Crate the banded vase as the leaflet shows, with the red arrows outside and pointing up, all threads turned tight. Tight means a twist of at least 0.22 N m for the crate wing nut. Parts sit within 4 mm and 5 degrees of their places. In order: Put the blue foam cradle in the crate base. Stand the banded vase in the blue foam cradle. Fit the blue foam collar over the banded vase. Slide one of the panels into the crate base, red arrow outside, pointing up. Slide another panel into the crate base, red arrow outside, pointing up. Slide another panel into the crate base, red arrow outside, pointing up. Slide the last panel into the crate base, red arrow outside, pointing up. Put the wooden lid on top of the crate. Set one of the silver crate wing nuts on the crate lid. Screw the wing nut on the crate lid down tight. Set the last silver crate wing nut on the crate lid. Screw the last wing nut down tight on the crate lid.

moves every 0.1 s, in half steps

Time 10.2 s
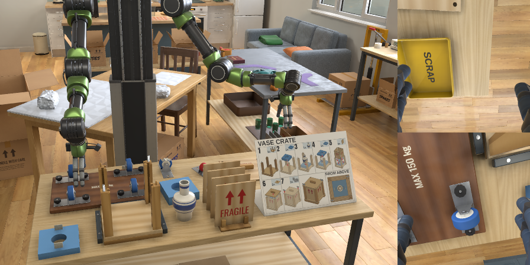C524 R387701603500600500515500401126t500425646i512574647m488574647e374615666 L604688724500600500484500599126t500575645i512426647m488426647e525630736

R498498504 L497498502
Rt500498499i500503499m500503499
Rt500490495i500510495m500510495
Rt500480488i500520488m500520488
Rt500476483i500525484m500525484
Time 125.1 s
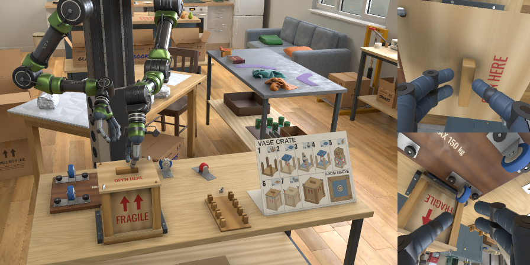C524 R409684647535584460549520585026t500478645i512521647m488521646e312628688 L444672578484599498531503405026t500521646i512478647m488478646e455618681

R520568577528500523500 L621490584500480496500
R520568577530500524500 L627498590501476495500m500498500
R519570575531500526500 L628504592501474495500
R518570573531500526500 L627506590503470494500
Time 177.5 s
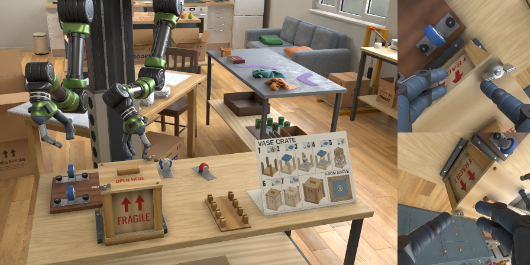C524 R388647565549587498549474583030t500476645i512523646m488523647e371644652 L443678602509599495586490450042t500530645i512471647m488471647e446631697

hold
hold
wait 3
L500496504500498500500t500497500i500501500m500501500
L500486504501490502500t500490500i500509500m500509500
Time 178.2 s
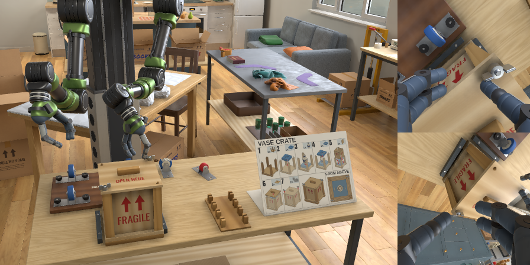C524 R388647565549587498549474583030t500476645i512523646m488523647e371644652 L443678602509599495586490450041t500530645i512471647m488471647e446631697

L502474503501478502500t500497500i500502500m500502500
L511468503501456506500t500488497i500509498m500509498
L521468504502436508500t500479492i500516495m500516495
L536480502503418510500t500474489i500522493m500522493
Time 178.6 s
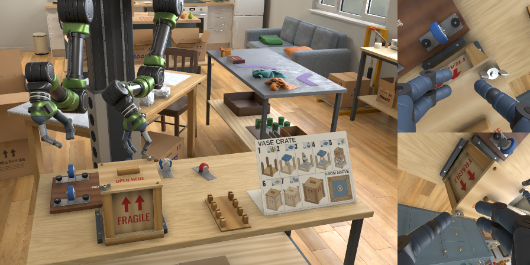C524 R388647565549587498549474583030t500476645i512523646m488523647e371644652 L444675602507600497593492463027t500522645i512477646m488477646e446628693

L549490501502408511500t500479491i500518494
L554500501502412511500t500490496i500511497m500511497
L550506503501422509500t500516508i500489505m500489505
L534518503501444506500i500488506
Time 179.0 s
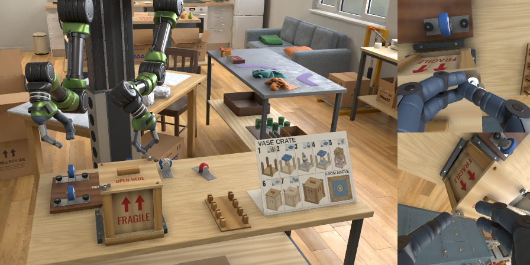C524 R388648565549587498549474583030t500476645i512523646m488523647e371644652 L452674602501600500599499515000t500503638i512493642m488493642e449621685

L519526505500466504500t500516508
L508524505t500508503m500494502
L503514505500494500500
Li500499500
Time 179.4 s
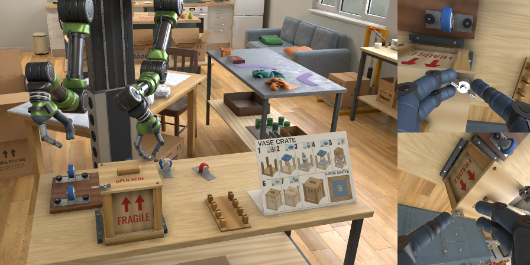C524 R388647565549587498549474583030t500476645i512523646m488523647e371644652 L454677602499600500595500530019t500519645i512482647m488482646e451619683

Li500499500
hold
hold
L502498503500508500500
L502498503500524500500
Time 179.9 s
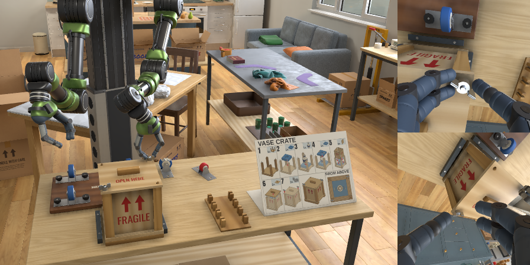C524 R388647565549587498549474583030t500476645i512523646m488523647e371644652 L454678602500600501596500529020t500519645i512482647m488482646e451619682

L502498503500538500500
L502498503500546500500
L502498503498548501500
L503498505498550501500
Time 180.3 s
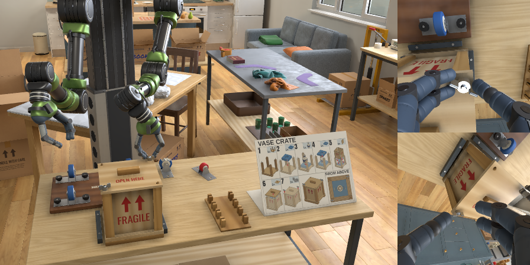C524 R388647565549587498549474583030t500476645i512523646m488523647e371644652 L454678602500600501600500507020t500519645i512482647m488482646e451623686

L505498504497550499500
L505498504499550498500
L504498502499550498500
L504498502500550500500
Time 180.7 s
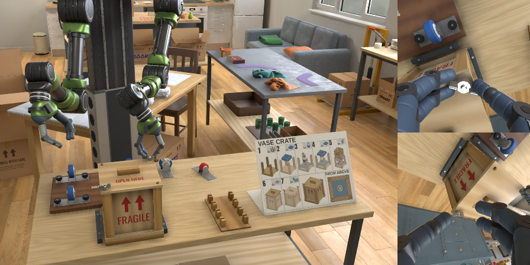C524 R388647565549587498549474583030t500476645i512523646m488523647e371644652 L455678602500600500598500480020t500519645i512482647m488482647e452627691

L504498502500550500500
L504498502498550501500
L502498503498550501500
L502498503497550499500m500501500
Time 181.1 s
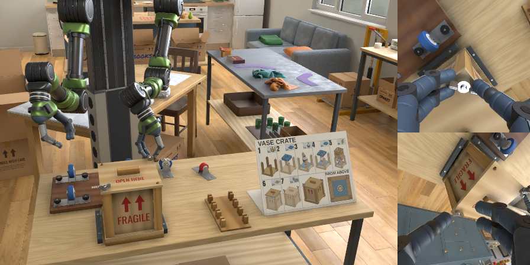C524 R388647565549587498549474583030t500476645i512523646m488523647e371644652 L455678602500600500588500453020t500519645i512482647m488482647e453631695

L501498502499550498500
L503498501499550498500t500500501
L503498501500550500500
L503500501498550501500
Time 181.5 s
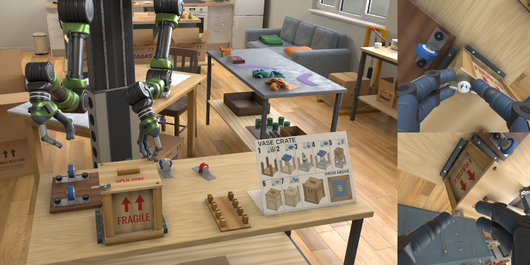C524 R388647565549587498549474583030t500476645i512523646m488523647e371644652 L456678602500600500572500431020t500519646i512482647m488482647e454634699

L503500501498550501500
L501500502498550501500
L501500502500546500500
L501500502500536500500t500500499
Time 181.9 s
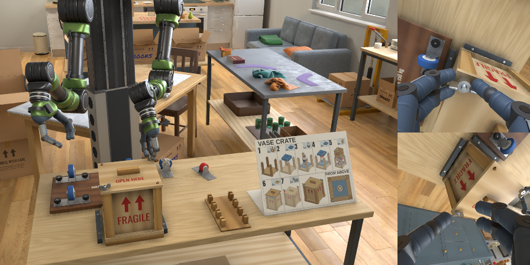C524 R388647565549587498549474583030t500476645i512523646m488523647e371643652 L456678601500600500551500414020t500519646i512482647m488482647e456636702

L501498502500526500500
L501498502500520500500
L499498503500520500500
L500498504500496500500t500499500
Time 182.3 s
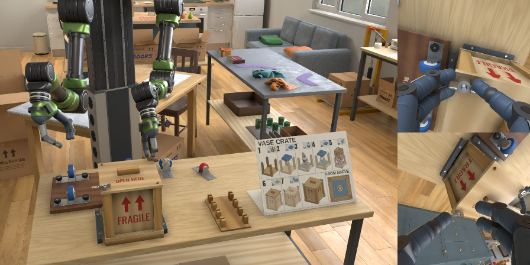C524 R388647565549587498549474583030t500476645i512523646m488523647e371644652 L456678601500600500541500409021t500519645i512482647m488482647e457636703

hold
hold
hold
hold
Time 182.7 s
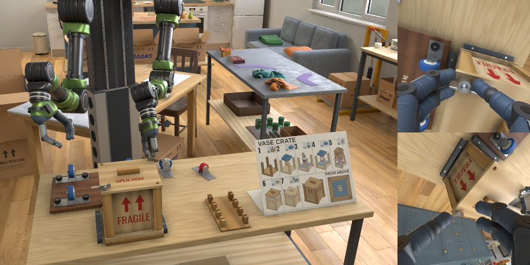C524 R388647565549587498549474583030t500476645i512523646m488523647e371644652 L456678601500600500544500410020t500520646i512482647m488482647e457636702

Lt500504500i500495500m500495500
Lt500505500m500494500
Lt500506500i500496500m500493500
Lt500505500m500494500
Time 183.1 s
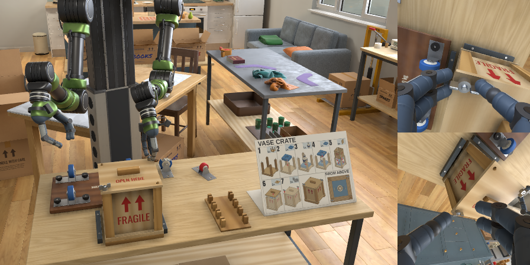C524 R388647565549587498549474583030t500476645i512523646m488523647e371644652 L456678601500600500544500410030t500524645i512477647m488477647e457636702

Lt500504500m500496500
Lm500499500
L501494502t500501500m500501500
L501482502t500498500m500502500
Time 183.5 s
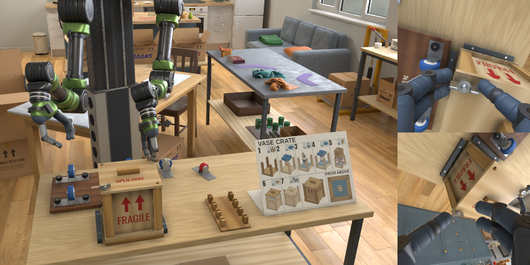C524 R388647565549587498549474583030t500476645i512523646m488523647e371644652 L456678601500600500544500410033t500527645i512477647m488475647e457636702

L500464507
L501444518
L502426538t500498500i500502500m500502500
L503412561t500499500i500499500m500501500
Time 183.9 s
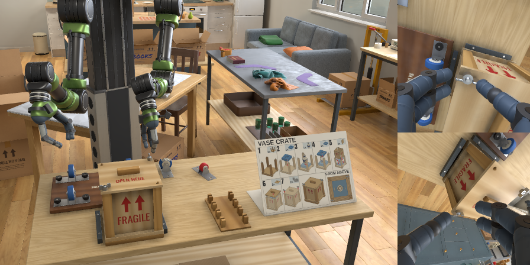C524 R388647565549587498549474583030t500476645i512523646m488523647e371644652 L456670603500600500544500410030t500524645i512477647m488477646e457636703

L504408579i500499500
L505408588i500499500
L505418583
L503434568
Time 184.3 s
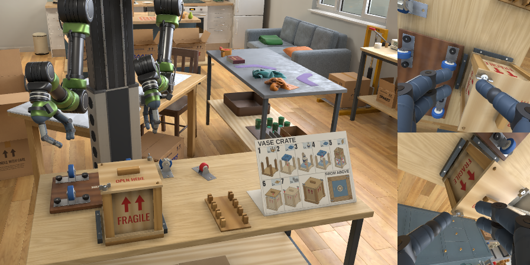C524 R388647565549587498549474583030t500476645i512523646m488523647e371644652 L457656615500600499544499410030t500524645i512477647m488477646e457639708

L502454550
hold
hold
hold
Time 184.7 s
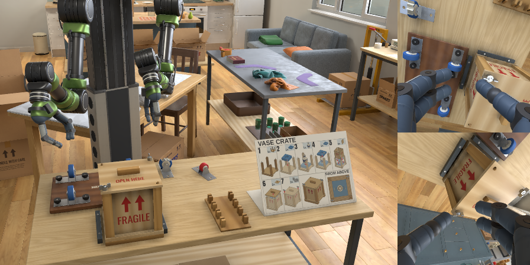C524 R388647565549587498549474583030t500476645i512523646m488523647e371643652 L457650621500600500544500410030t500524645i512477647m488477646e457640710

hold
hold
hold
hold
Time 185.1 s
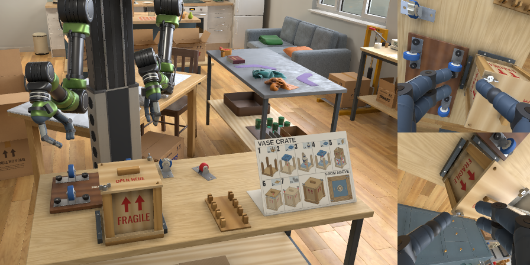C524 R388647565549587498549474583030t500476645i512523646m488523647e371643652 L457650621500600500544500410030t500524645i512477647m488477646e457640710

hold
hold
hold
hold
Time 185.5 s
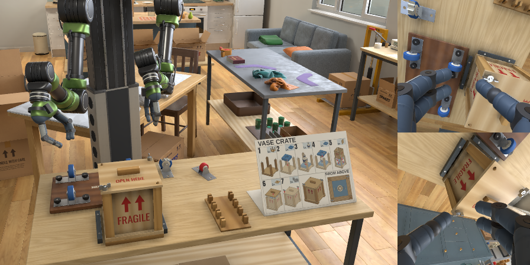C524 R388647565549587498549474583030t500476645i512523646m488523647e371643652 L457650621500600500544500410030t500524645i512477647m488477646e457640710

done
